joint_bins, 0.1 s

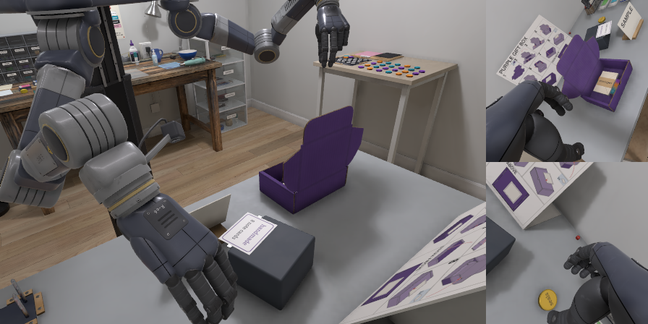R joints 69 52 -47 84 44 -80 -5, 521 -481 137, 1 1 -100, 99 -15 1, 66, tips 15 6 125, 21 88 125, 4 88 125, -12 88 121, -27 90 109. L joints 40 72 -40 79 83 -100 -36, 534 202 281, 3 -5 -100, -42 91 -6, 50, tips 15 -14 125, 23 -79 126, 6 -79 125, -10 -40 66, -22 -39 60. Torso joints 565. Base. Camera 697 -692 473, -38 78 -50, 91 41 -5

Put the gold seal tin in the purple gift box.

128 126 128 118 127 137 122 176 128 128 128 128 128 128 128 128 128 128 128 128 128 128 128 128 128 128 128 128 128 128 132 128 128 128 128 128 128 128 128 128 128 128 128 128 128 128 128 128 128 128
